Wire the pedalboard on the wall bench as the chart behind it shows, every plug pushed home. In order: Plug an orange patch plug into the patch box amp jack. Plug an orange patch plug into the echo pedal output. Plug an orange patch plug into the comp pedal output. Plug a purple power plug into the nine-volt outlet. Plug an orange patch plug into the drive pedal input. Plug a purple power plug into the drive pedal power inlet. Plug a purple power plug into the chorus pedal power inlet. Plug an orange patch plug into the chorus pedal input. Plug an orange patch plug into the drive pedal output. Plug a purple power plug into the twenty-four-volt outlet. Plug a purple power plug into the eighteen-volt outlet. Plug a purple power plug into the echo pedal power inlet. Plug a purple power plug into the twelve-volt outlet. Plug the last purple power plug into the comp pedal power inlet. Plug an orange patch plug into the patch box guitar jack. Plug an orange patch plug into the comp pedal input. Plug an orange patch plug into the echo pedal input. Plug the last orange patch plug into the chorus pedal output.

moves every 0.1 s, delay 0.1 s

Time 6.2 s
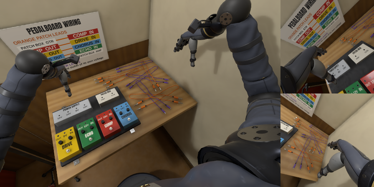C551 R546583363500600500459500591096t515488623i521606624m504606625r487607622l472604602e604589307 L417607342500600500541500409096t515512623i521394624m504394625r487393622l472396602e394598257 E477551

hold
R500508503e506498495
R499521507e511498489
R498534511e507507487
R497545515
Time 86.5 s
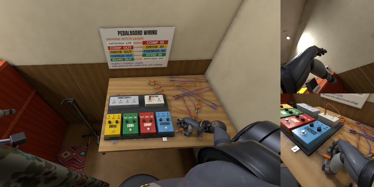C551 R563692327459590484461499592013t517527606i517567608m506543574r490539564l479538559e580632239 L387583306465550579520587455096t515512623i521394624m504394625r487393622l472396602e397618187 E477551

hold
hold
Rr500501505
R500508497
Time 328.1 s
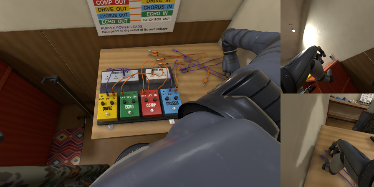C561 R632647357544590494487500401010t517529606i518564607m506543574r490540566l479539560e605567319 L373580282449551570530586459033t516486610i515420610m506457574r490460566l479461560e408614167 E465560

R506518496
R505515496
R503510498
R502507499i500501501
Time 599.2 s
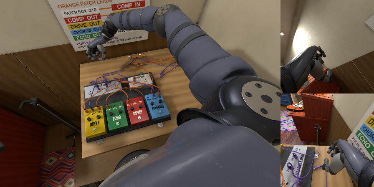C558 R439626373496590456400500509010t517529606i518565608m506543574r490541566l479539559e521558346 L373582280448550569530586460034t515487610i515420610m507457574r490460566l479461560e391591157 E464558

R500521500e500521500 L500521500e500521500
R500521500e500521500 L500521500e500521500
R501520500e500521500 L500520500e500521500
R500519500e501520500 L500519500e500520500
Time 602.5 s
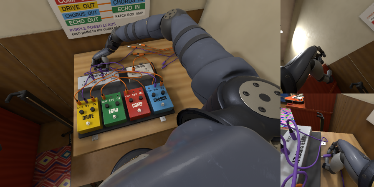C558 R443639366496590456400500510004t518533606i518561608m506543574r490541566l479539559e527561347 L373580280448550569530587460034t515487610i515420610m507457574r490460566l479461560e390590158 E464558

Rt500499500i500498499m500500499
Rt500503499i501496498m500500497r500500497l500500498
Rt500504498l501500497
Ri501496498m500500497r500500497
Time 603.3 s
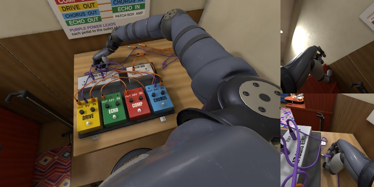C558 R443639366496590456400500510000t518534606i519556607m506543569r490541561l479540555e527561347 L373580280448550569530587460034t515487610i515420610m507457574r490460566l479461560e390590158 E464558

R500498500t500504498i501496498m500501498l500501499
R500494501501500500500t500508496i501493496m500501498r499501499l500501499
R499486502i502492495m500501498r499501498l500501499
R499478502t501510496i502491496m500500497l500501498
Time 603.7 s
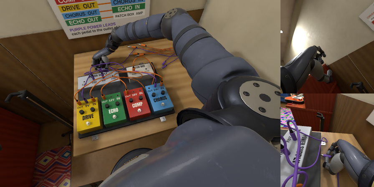C558 R443637366496590457400500510000t518535606i519556607m507544566r490541559l479541553e528559347 L373580280448550569530586460034t515487610i515420610m507457574r490460566l479461560e391590157 E464558

R499472503m500500498r500501498
R498469504m500500498r500501498
R498475504l500500499
R499488502
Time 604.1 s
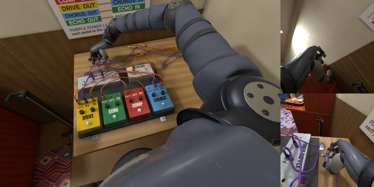C558 R442627367495590457400500510000t518535607i520555608m507544564r490542557l478542552e529554348 L373580280448550569530587460034t515487610i515420610m507457574r490460566l479461560e390590158 E464558

hold
hold
hold
R500496499503497501500
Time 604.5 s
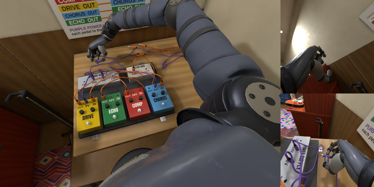C558 R442624368496590457400500510000t518535607i520555608m507545563r490543556l478542551e529552348 L373580280448550569530586460034t515487610i515420610m507457574r490460566l479461560e390590157 E464558

R501492498506493502500
R501489497509489503500
R502488497511487503500
R502486497512486503500
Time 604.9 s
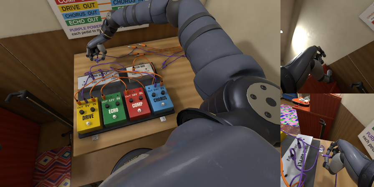C558 R442621367497594466400496497000t518535607i520555608m507545563r490543556l478542551e530550348 L373580280448550569530586460034t515487610i515420610m507457574r490460566l479461560e390590158 E464558

R502486497512486503500
R502486496512486504500
R502487496511486504500
R502486497511486504500
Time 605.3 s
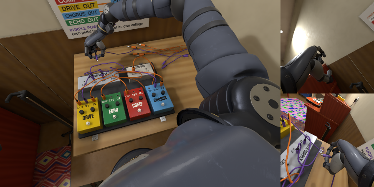C558 R443614366497599485404493473000t518535607i520555608m507545563r490543556l478542551e533544348 L373580280448550569530587460034t515487610i515420610m507457574r490460566l479461560e390590158 E464558

R502487497512486504500
R502487497512486503500
R502487497511486503500
R503487496511486504500
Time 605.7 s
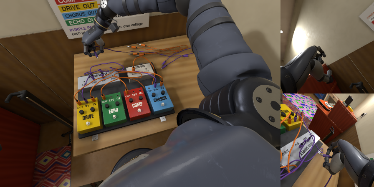C558 R444609366493600500411494454000t518535607i520555608m507545563r490543556l478542551e535542348 L373580280448550569530587460034t515487610i515420610m507457574r490460566l479461560e390590158 E464558

R504488495511486505500
R505489495510486506500
R506490494509486508500
R507492492508486509500
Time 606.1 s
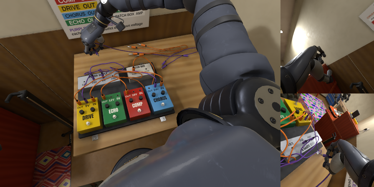C558 R445604364483598513424496435000t518535607i520555608m507545563r490543556l478542551e540539348 L373580280448550569530587460034t515487610i515420610m507457574r490460566l479461560e391590158 E464558

R508494491507486509500
R509495490506486510500
R509496490506486511500
R509496490506486511500
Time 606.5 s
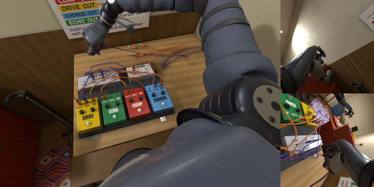C558 R448601360465592518440493420000t519535607i520555608m507545563r490543556l478542551e548542348 L373580280448550569530586460034t515487610i515420610m507457574r490460566l479461560e391590158 E464558

R509495490505486511500
R509496490505486511500
R508496491506486511500t501511494i500490494e514508498
R508496491506486511500t501510495i500491495e512507498
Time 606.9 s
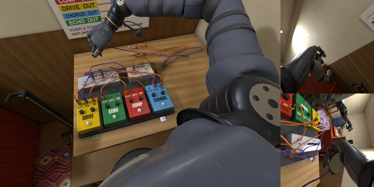C558 R452598356444581516463492407000t519535606i519555608m507545563r490543556l478542551e558547347 L373580280448550569530586460034t515487610i515420610m507457574r490460566l479461560e390590157 E464558

R509496490505486511500t501509495
R509497491504486511500t501510494i502491494
R509497491504486511500t501509495i502492495
R510497491503486511500
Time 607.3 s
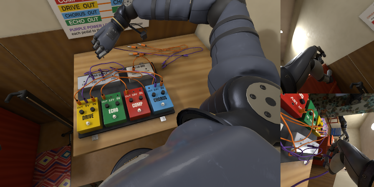C558 R455596352430571509482494402000t519535606i519555608m507545563r490543556l478542551e562551346 L373580280448550569530587460034t515487610i515420610m507457574r490460566l479461560e390590158 E464558

R510498492501486511500
R510499492500486512500t500511494i501490494
R510500492500486512500t500509495i501491495
R509506493499486512500
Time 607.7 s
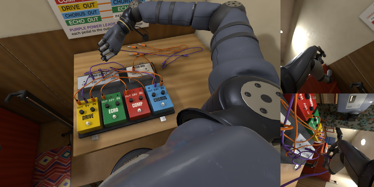C558 R459595347418557494504495400000t519536606i519555608m507545563r490543556l478542551e565556345 L373580280448550569530586460034t515487610i515420610m507457574r490460566l479461560e390590158 E464558

R508513494498485512500t500510494i502491494
R506524495498486512500t500510495i502490495
R504532496498487511500i502491495
R502533498499490508500
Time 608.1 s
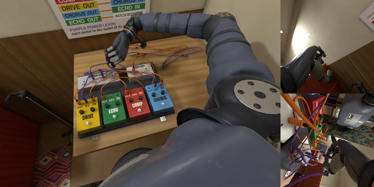C558 R462604344413539472528495404000t519535606i520556608m507545563r490543556l478542551e562566345 L373580280448550569530586460034t515487610i515420610m507457574r490460566l479461560e390590158 E464558

R501528499499493505500
R500516499
hold
hold
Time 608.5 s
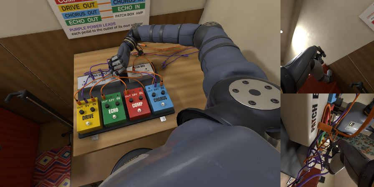C558 R462611343413535466535495406000t519535607i521556608m507545563r490543556l478542551e558570345 L373580280448550569530586460034t515487610i515420610m507457574r490460566l479461560e390590157 E464558

hold
hold
R497500503
R494500505e492496502
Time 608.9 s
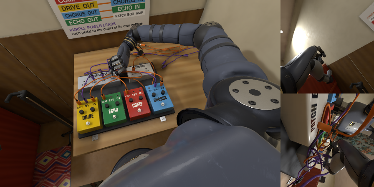C558 R462611343413535466534495406000t519535607i521556608m507545563r490543556l478542551e558570345 L373580280448550569530586460034t515487610i515420610m507457574r490460566l479461560e390590158 E464558

R494505504e491498502
R496510502e494504500
R499512499
R501509499
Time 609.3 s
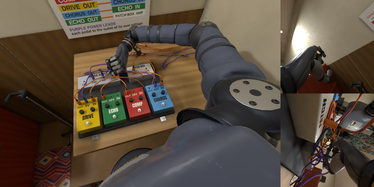C558 R460615345413535466535495406000t519535607i521556608m507545563r490543556l478542551e554571346 L373580280448550569530586460034t515487610i515420610m507457574r490460566l479461560e390590158 E464558

R502505500
hold
R500500500
hold
hold
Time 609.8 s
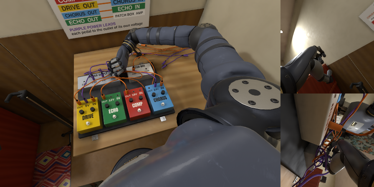C558 R460616345413535466534495406000t519535607i521556608m507545563r490543556l478542551e554572346 L373580280448550569530587460034t515487610i515420610m507457574r490460566l479461560e390590158 E464558

hold
R503500495
R506501492
R505502494
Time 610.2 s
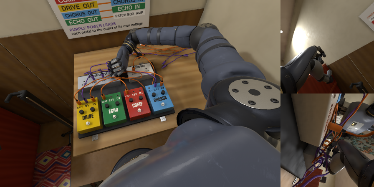C558 R462616343413535466534495406000t519535607i521556608m507545563r490543556l478542551e557572345 L373580280448550569530586460034t515487610i515420610m507457574r490460566l479461560e390590158 E464558

R502503498
R502503501
R502502502
R503500502
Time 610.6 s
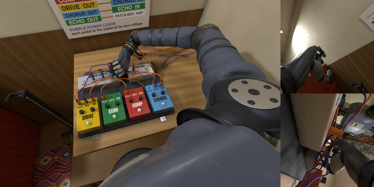C558 R463617343413535466534495406000t519535607i521556608m507545563r490543556l478542551e557572345 L373580280448550569530586460034t515487610i515420610m507457574r490460566l479461560e390590158 E464558

R503500502
hold
R499501501
R499501501
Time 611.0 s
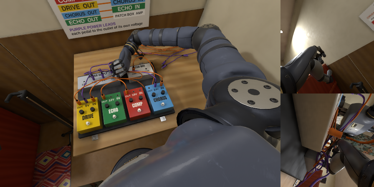C558 R463617343413535466534495406000t518536607i521555608m507545563r490543556l478542551e557572345 L373580280448550569530586460034t515487610i515420610m507457574r490460566l479461560e390590158 E464558

R500502500
R500501500
hold
hold
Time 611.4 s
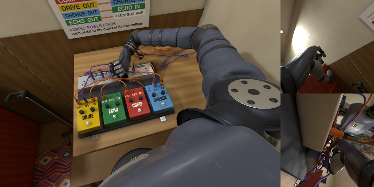C558 R463618344413535466534495406000t518536607i521555608m507545563r490543556l478542551e557572345 L373580280448550569530587460034t515487610i515420610m507457574r490460566l479461560e390590158 E464558

hold
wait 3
R500502501
R501504501
R501506501t501511494i500489493
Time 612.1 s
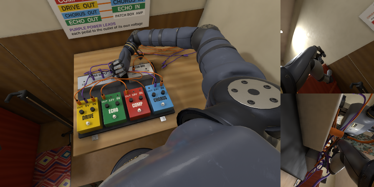C558 R463618344413535466534495406000t518536607i521556608m507545563r490543556l478542551e556572345 L373580280448550569530587460034t515487610i515420610m507457574r490460566l479461560e390590158 E464558

R500507502t501513493i500487492
R500508503t502515491i501485490
R500508502t503517490i503483489
R500507502t504518489i504481487
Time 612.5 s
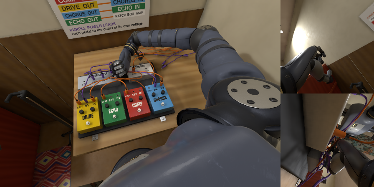C558 R463619344413535466535495406000t516537606i519556609m507545563r490543556l478542551e555573346 L373580280448550569530587460034t515487610i515420610m507457574r490460566l479461560e390590158 E464558

Rt504520487i504480485
hold
hold
R501505502
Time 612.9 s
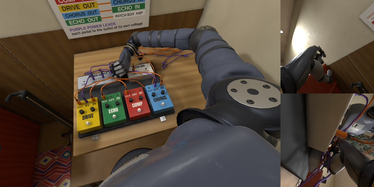C558 R463620345413535466535495406000t516537606i518556608m507545563r490543556l478542551e555574346 L373580280448550569530587460034t515487610i515420610m507457574r490460566l479461560e390590158 E464558

R501505503
R502505504
R502506504
hold
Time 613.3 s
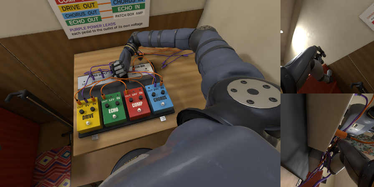C558 R463620345413535466535495406000t516537606i518556609m507545563r490543556l478542551e555574346 L373580280448550569530587460034t515487610i515420610m507457574r490460566l479461560e390590158 E464558

hold
R500506503
R499506502
R497507502
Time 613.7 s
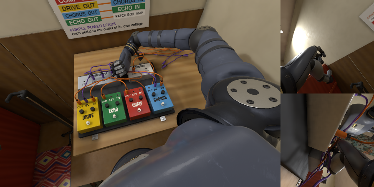C558 R463620345413535466535495406000t516537606i518556609m507545563r490543556l478542551e555574346 L373580280448550569530587460034t515487610i515420610m507457574r490460566l479461560e390590158 E464558

R497507502
R497506502
R498507502
R499507502
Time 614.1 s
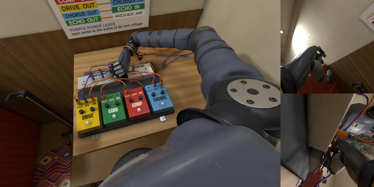C558 R462620345413535466535495406000t516537606i518557609m507545563r490543556l478542551e554574346 L373580280448550569530587460034t515487610i515420610m507457574r490460566l479461560e390590158 E464558

R501507502
hold
hold
hold
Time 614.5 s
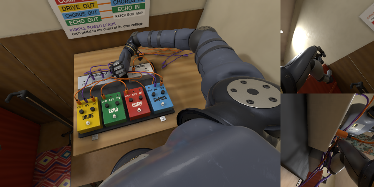C558 R462620345413535466535495406000t516537606i518556609m507545563r490543556l478542551e555574346 L373580280448550569530587460034t515487610i515420610m507457574r490460566l479461560e390590158 E464558

R501507503
R502507504
R503507504
R503507504
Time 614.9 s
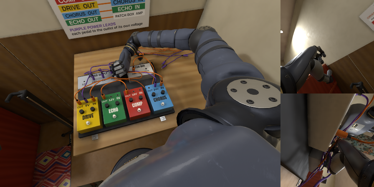C558 R463620345413535466535495406000t516537606i518556609m507545563r490543556l478542551e555574346 L373580280448550569530587460034t515487610i515420610m507457574r490460566l479461560e390590158 E464558

hold
R502505504
R500505503
R498505503
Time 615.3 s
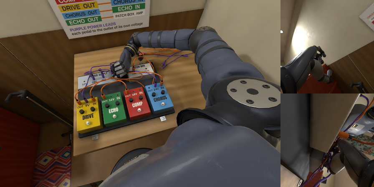C558 R463621345413535466535495406000t516538606i518557609m507545563r490543556l478542551e555574346 L373580280448550569530587460034t515487610i515420610m507457574r490460566l479461560e390590158 E464558

R497505502
R495505502
hold
R496505502
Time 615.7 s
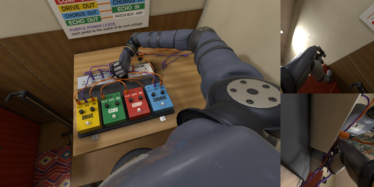C558 R462621345413535466535495406000t516538605i518557609m507545563r490543556l478542551e554574346 L372580280448550569530587460034t515487610i515420610m507457574r490460566l479461560e390590158 E464558

R498505502
R500506502
hold
R500506503
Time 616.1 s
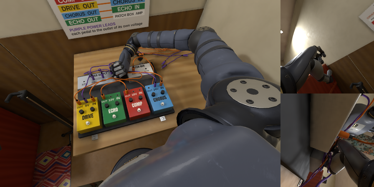C558 R462621345413535466535495406000t516538605i518557609m507545563r490543556l478542551e555574346 L373580280448550569530587460034t515487610i515420610m507457574r490460566l479461560e390590158 E464558

hold
hold
R500499502t504516491i504482488m500500501
R500494502t502501500i501497497m500499505r500500503l501498502
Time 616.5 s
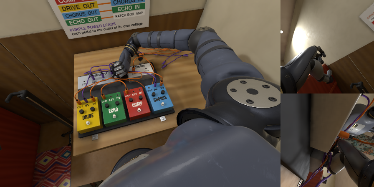C558 R463621345413535466535495406000t516538605i518557609m507545563r490543556l478542551e555574346 L373580280448550569530587460034t515487610i515420610m507457574r490460566l479461560e390590158 E464558

R499494502t499484504i498516501m500501507r500498508l500499504
R499495502t497478504i497524502m500501508r500499506l500498505
Rt497477503i496525502m500500506r500499503l500499504
R501499500t499481500i498514500m500499504r500500502l500500502
